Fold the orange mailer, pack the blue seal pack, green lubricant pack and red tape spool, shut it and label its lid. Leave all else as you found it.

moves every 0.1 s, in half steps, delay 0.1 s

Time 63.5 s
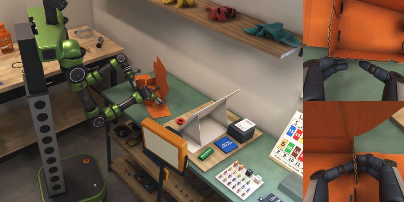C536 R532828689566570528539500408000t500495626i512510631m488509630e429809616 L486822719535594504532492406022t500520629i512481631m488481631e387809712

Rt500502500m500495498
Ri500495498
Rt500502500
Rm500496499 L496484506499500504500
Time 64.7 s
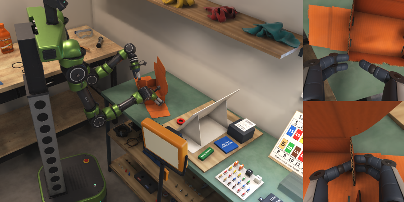C536 R532828689566570528539501408000t500493628i512508630m488508630e429809616 L493811732515599503531498405022t500520629i512482630m488481631e411798722

L526504515
hold
hold
hold
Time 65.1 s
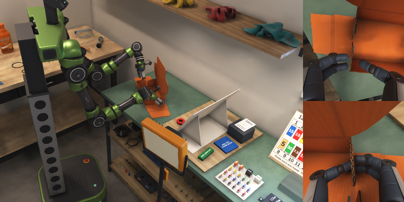C536 R532828689566570528539501408000t500493628i512508630m488508630e429809616 L497811735510599503530500405022t500520629i512481631m488481631e414795724

hold
hold
L498500501
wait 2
L506524504499500503500t500499499i500501499m500501499
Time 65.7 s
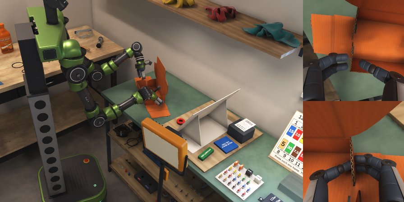C536 R532828689565570528539501408000t500493628i512508630m488508630e429809616 L497811735510599503530500405022t500520629i512481631m488481631e414795724

L511548509499502504500t500494497i500505498m500505498
L514568510498504507500t500498499i500502499m500502499
L513572508498504507500t500494497i500505498m500505498
L508564506497504505500t500501502i500499501m500499501
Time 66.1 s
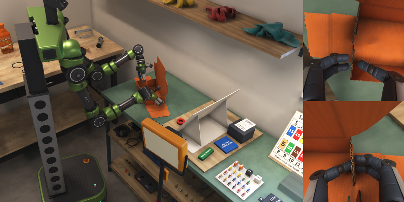C536 R532828689565570528539501408000t500493628i512508630m488508630e429809616 L499820737507600502529500404015t500516627i512484629m488485629e414795724

L505552503499504503500
L501532502
L500516500
L500504500500500500500
